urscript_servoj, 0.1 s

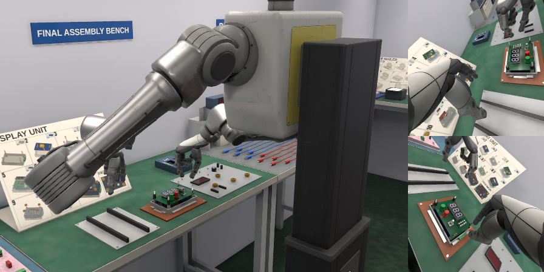R joints 18 36 -68 130 -2 -75 54, 425 -54 893, 5 2 -100, 88 48 5, 8, tips 16 34 134, 17 68 136, 7 47 79, -11 44 71. L joints 20 52 -47 125 41 -57 13, 506 179 909, 0 0 -100, -64 77 0, 84, tips 11 -1 133, 26 -101 135, 7 -101 135, -11 -43 71. Torso joints 845. Base. Camera -497 898 1418, 64 -72 -28, -75 -66 0
servoj([0.3215, 0.6323, -1.1886, 2.2714, -0.0318, -1.3110, 0.9414]) # right
rq_move(236) # right
set_thumb([0.016, 0.034, 0.134]) # right
set_index([0.017, 0.068, 0.136]) # right
set_middle([0.007, 0.047, 0.079]) # right
set_ring([-0.011, 0.044, 0.071]) # right
servoj([0.3487, 0.9107, -0.8207, 2.1848, 0.7123, -0.9924, 0.2326]) # left
rq_move(49) # left
set_thumb([0.011, -0.001, 0.133]) # left
set_index([0.026, -0.101, 0.135]) # left
set_middle([0.007, -0.101, 0.135]) # left
set_ring([-0.011, -0.043, 0.071]) # left
set_torso([0.845])
set_base([0.000, 0.000, 0.0000])

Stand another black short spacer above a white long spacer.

servoj([0.3112, 0.8343, -1.1169, 2.2862, 0.0979, -1.1072, 0.8759]) # right
set_index([0.017, 0.068, 0.135]) # right
set_middle([0.007, 0.047, 0.080]) # right
set_ring([-0.011, 0.044, 0.070]) # right
servoj([0.3492, 0.9114, -0.8205, 2.1861, 0.7121, -0.9941, 0.2334]) # left
set_ring([-0.011, -0.043, 0.072]) # left
set_base([0.000, 0.000, -0.0001])
